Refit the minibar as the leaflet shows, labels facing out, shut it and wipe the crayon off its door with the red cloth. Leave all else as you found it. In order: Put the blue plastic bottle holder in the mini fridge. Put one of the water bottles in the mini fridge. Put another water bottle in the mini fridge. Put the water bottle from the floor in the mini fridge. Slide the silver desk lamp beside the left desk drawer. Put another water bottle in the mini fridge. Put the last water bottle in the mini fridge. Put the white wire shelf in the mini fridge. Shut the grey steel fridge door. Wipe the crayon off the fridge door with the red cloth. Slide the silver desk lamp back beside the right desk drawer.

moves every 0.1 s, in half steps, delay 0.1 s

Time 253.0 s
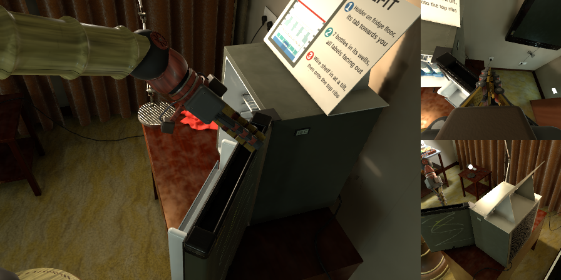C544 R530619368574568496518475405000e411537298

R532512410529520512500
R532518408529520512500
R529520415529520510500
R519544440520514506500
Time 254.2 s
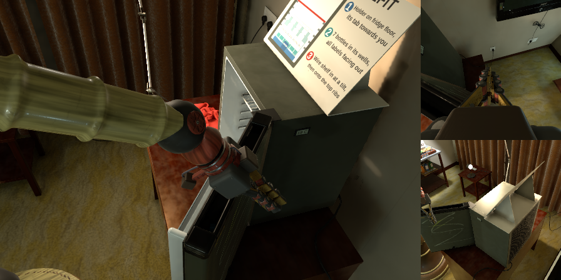C544 R537637347566575502502501400000e410538299

hold
hold
R500498498
R500498498
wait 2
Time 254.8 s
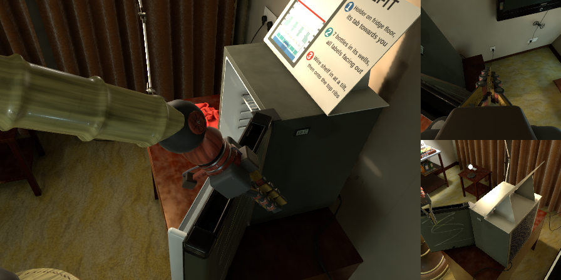C544 R538638347566575502502501400000e411538299

R480498501
R460500503500498498500
R442500505500496498500
R434500509500496498500
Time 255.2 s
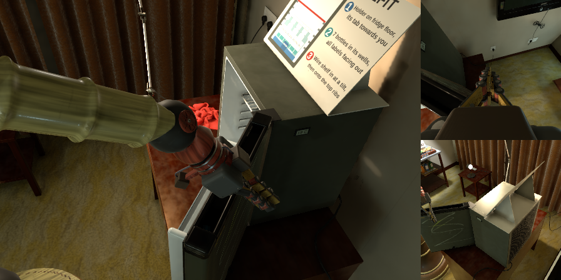C544 R531638348567574502503500400000e406538296

R426500515502494500500
R422500524501490498500
R415500532500490498500e467514454
R413500541500488498500
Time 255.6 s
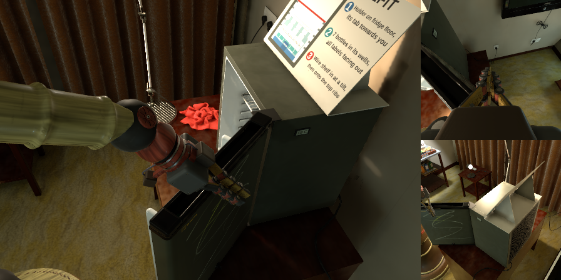C544 R515638353568573506509500400000e398540287

R413500551502488500500
R419498560502488500500
R425498567500490500500
R431498574500488498500
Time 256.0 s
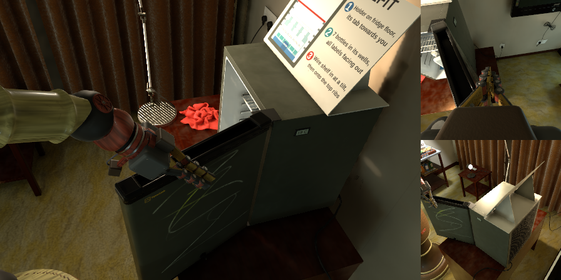C544 R499638365569571511516500401000e399542279

R436498579502488500500
R443498583502488500500
R451496588502488500500
R458498592501488498500
